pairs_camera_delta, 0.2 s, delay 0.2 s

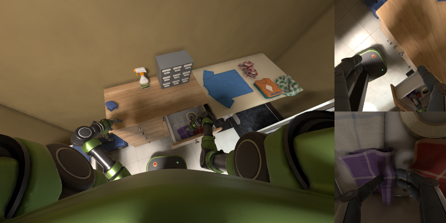R 206 169 1015, -12 49 87, 94 -23 25, 24, tips 0 -21 145, 12 20 147, -12 20 147. L -344 121 743, 8 31 95, 42 -87 25, 110, tips 0 64 146, 12 -63 147, -12 -63 146. Base. Camera 1014, 0 -46 -89

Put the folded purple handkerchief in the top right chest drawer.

R: position x=+3 y=-3 z=-4 rotation rx=+4.2 ry=+11.6 rz=-6.0 grip=+6 thumb thumb_x=+0 thumb_y=-3 thumb_z=+0 index index_x=+0 index_y=+3 index_z=+0 middle middle_x=+0 middle_y=+3 middle_z=+0 | L: position x=+0 y=+0 z=+0 thumb thumb_x=+0 thumb_y=+0 thumb_z=+0 index index_x=+0 index_y=+0 index_z=+0 middle middle_x=+0 middle_y=+0 middle_z=+0 | base forward=+0 left=+0 turn_left=+0.0
